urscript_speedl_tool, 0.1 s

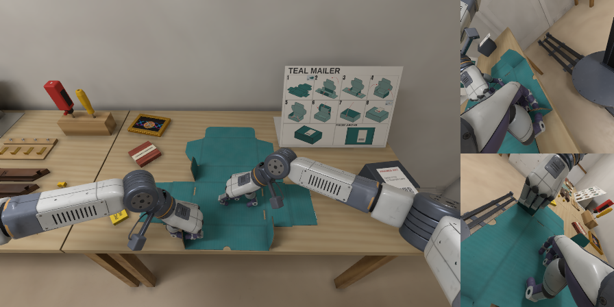R 24 643 362, -2 100 1, -100 -2 2, 36, tips 17 12 114, 15 83 116, 6 44 74, -9 40 66, -21 39 60. L -121 623 250, -15 99 0, -99 -15 3, 0, tips 18 -34 107, 20 -48 106, 6 -44 67, -10 -43 63, -21 -40 56. Base. Head 0 48. Camera 651, 0 74 67, 100 0 0

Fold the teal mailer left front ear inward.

speedl(in_tool([0.000, 0.000, 0.000, 0.00, 0.00, 0.00]), a=5) # right
rq_move(143) # right
set_thumb([-0.012, -0.004, 0.000]) # right
set_index([0.000, 0.000, 0.000]) # right
set_middle([0.000, 0.000, 0.000]) # right
set_ring([0.000, 0.000, 0.000]) # right
set_little([0.000, 0.000, 0.000]) # right
speedl(in_tool([-0.046, 0.003, -0.041, 0.00, 0.00, 0.00]), a=5) # left
rq_move(255) # left
set_thumb([-0.001, -0.011, -0.001]) # left
set_index([0.000, 0.000, 0.000]) # left
set_middle([0.000, 0.000, -0.009]) # left
set_ring([0.000, 0.000, 0.000]) # left
set_little([-0.005, -0.004, -0.014]) # left
set_base([0.000, 0.000, 0.00])
set_head([0.00, 0.00])
